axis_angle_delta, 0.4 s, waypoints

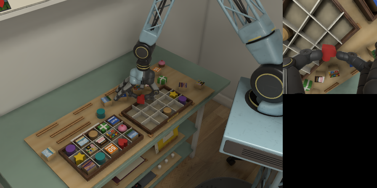R 590 -89 79, 5 1 -100, 95 32 5, 31, tips 0 -30 158, 30 115 165, 0 25 160, -30 115 164. Base. Camera 170 917 987, 30 -72 -63, -92 -40 2

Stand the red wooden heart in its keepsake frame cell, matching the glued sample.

position: 0.1 0.9 -0.4; rotation: 0.03 0.04 1.00 7.5; gripper: 2.8; thumb: 0.0 0.1 0.0; index: 0.0 0.0 0.0; middle: 0.0 -0.3 -0.1; ring: 0.0 -0.1 0.0
base: 0.0 0.0 0.0
